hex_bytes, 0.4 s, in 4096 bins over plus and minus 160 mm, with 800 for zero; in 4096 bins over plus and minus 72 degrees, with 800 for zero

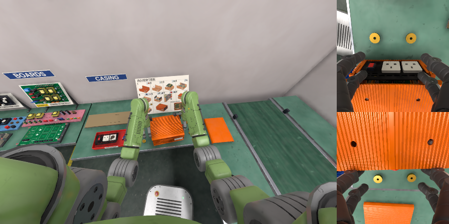R 116 691 441, -1 100 0, -19 0 98, 94, tips 19 -55 147, 18 55 147, -18 54 147, -18 -54 147. L -149 692 389, 0 100 0, -19 0 98, 92, tips 18 54 147, 18 -54 147, -18 -55 147, -18 55 147. Base. Head 7 52. Camera 1603, 0 79 62, 100 0 0

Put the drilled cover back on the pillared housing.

80D7F58398008008004948008008008008008008008008008008008008037FE8358008008004518008008008008008008008008008007F27FE800800800800800
